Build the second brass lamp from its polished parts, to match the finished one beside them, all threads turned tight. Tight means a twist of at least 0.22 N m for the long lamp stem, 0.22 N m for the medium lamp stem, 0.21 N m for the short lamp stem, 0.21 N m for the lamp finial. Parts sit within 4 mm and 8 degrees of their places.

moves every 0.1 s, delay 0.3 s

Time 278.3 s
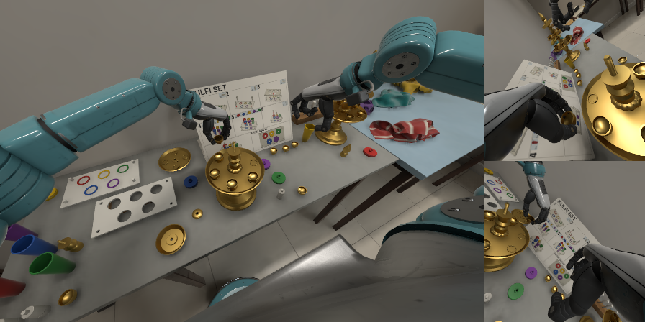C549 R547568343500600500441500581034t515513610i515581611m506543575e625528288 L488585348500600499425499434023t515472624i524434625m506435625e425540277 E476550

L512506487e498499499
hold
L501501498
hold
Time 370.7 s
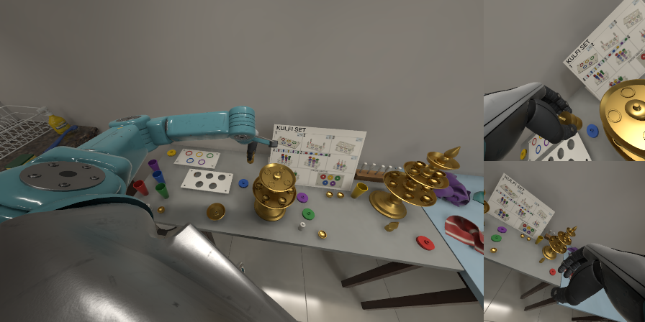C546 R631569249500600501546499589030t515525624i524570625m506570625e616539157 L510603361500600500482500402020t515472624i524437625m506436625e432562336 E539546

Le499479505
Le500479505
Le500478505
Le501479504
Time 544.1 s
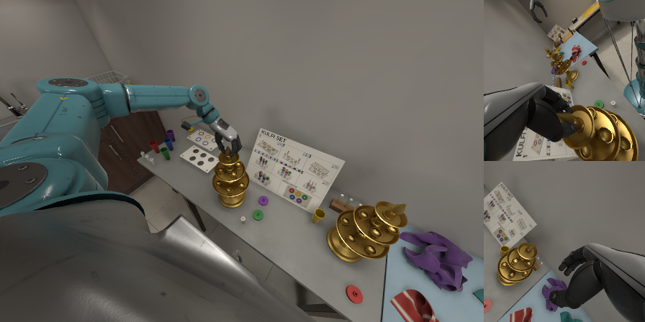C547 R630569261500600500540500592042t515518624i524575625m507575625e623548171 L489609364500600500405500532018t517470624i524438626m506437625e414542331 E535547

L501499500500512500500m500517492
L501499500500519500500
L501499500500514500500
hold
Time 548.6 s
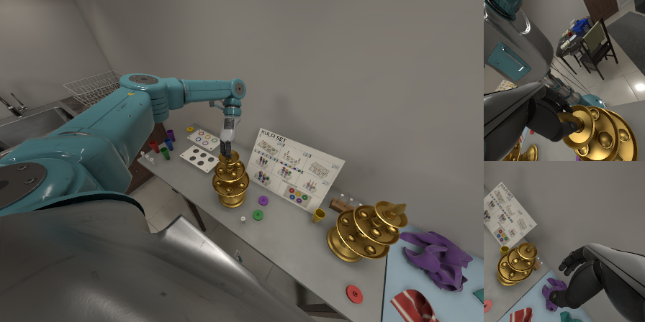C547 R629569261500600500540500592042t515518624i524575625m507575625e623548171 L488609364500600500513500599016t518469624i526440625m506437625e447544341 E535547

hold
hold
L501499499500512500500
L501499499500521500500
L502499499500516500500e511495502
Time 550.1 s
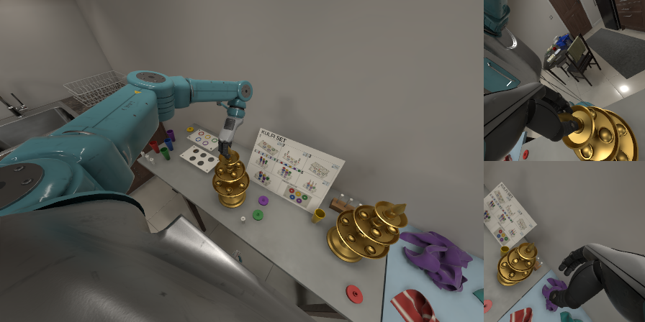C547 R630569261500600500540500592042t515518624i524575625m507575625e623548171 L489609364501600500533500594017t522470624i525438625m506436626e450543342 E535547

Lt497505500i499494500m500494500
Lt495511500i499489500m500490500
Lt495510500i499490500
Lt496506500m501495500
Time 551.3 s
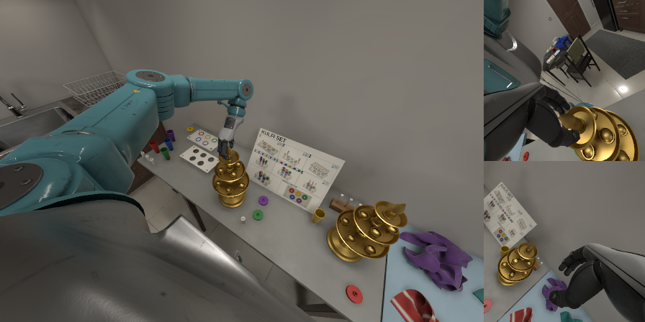C547 R629569261500600500540500592042t515518624i524575625m507575625e623548171 L489606364501600500534500594042t515482624i524425625m507424626e450541342 E535547

L499470500500486500500
L499475499500479500500
L498479499499473500500e482491498
L498480499499469500500e479492496
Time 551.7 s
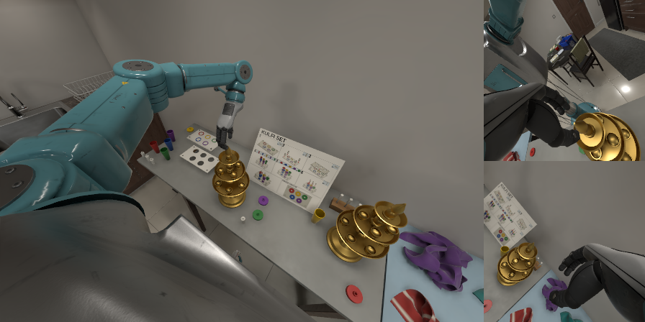C547 R629569261500600500540500592042t515518624i524575625m507575625e623548171 L488592364501600500524499597042t515482624i524425625m507424626e446536342 E535547

L499480499500466500500e474492494
L498481499500466500500
L498480498500466500500
L497479498500466500500
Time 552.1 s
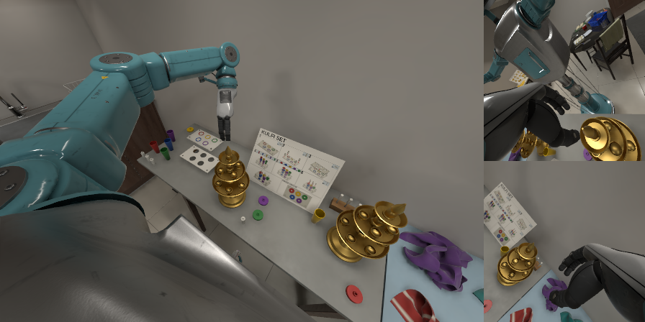C547 R629569261500600500540500592042t515518624i524575625m507575625e623548171 L488582363500600501473499596042t515482624i524425625m507424626e437533340 E535547

L497479498499466499500
L497479499499466499500
L497479498500466500500
L497479498500466500500
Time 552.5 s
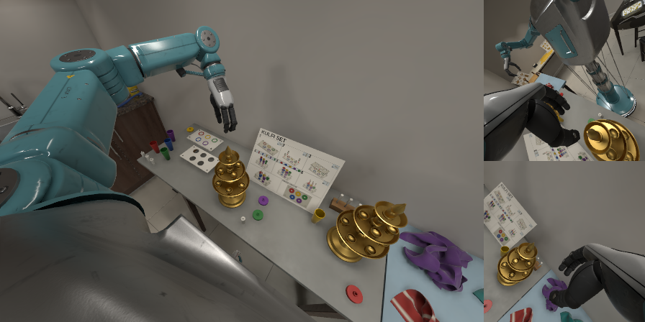C547 R630569261500600500540500592042t515518624i524575625m507575625e623548171 L487573363500600500430500571042t515482624i524425625m507424626e423531335 E535547

L497479498500466499500
L497478498500465499500
L497478498499465500500
L497478498499466500500
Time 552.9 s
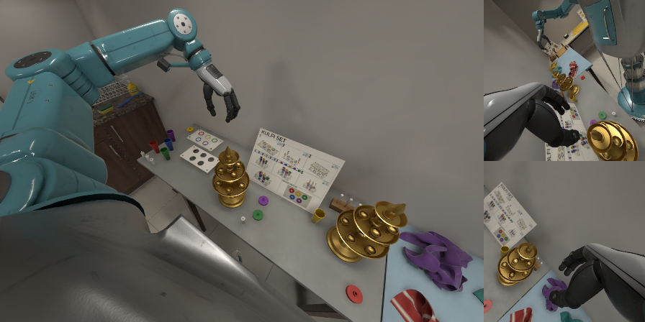C547 R630569261500600500540500592042t515518624i524575625m507575625e623548171 L486565362500600501406500534042t515482624i524425625m507424626e411531329 E535547

L497478498500466500500
L497478497500466500500
L497478497500466499500e493495492
L497479498500468499500
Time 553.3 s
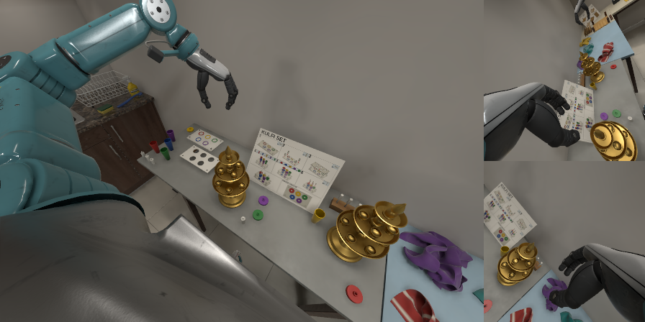C547 R630569261500600500540500592042t515518624i524575625m507575625e623548171 L484555361499600501401499483042t515482624i524425625m507424626e404531323 E535547

L497481499499471500500
L498487499499479500500
L499492499500487500500
L500496499500494500500
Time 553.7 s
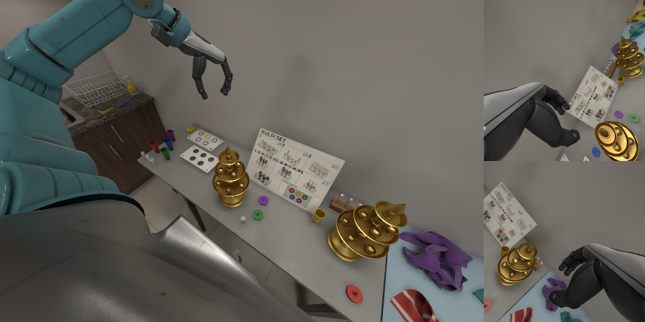C547 R630569261500600500540500592042t515518624i524575625m507575625e623548171 L483546360500600500420500440042t515482624i524425625m507424626e403528322 E535547

hold
L500500500
hold
hold
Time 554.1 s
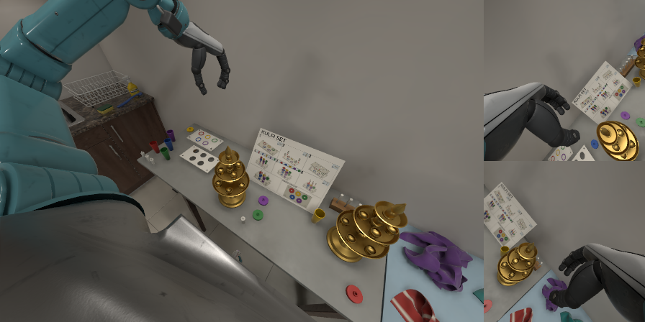C547 R629569261500600500540500592042t515518624i524575625m507575625e623548171 L483544360500600500428500431042t515482624i524425625m507424626e403527322 E535547

hold
hold
hold
hold
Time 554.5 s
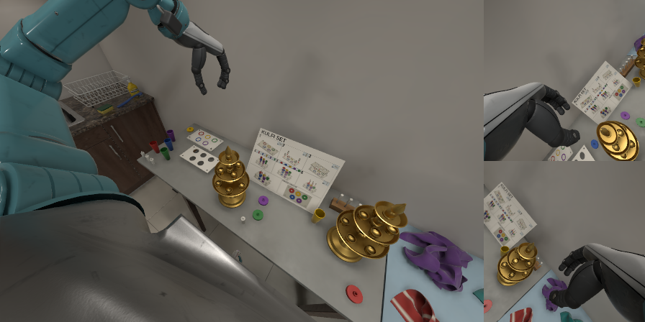C547 R629569261500600500540500592042t515518624i524575625m507575625e623548171 L483544360500600500428500431042t515482624i524425625m507424626e403527322 E535547

hold
hold
hold
hold
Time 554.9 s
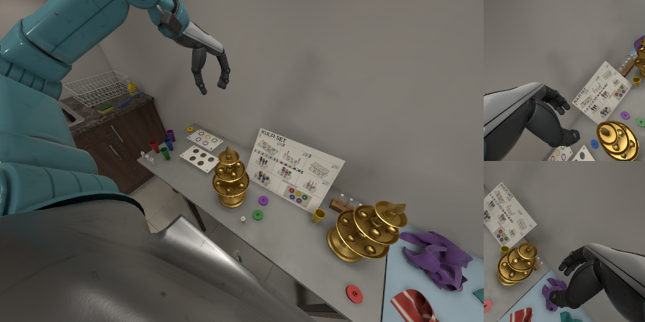C547 R629569261500600500540500592042t515518624i524575625m507575625e623548171 L483544360500600500428500431042t515482624i524425625m507424626e403527322 E535547

done
